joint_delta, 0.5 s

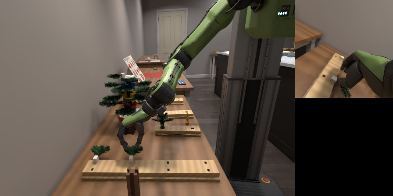R joints -4 43 78 -65 95, 398 -581 815, 16 -9 -98, 7 -99 10, 27, tips 15 26 125, 24 68 125, 7 67 125, -10 40 66. Torso joints 786. Base. Camera 893 -420 1170, -93 -17 -32, -16 99 -5

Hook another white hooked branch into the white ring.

R495492477539498501t500500500i500500500m500500500r500500500 B500500500
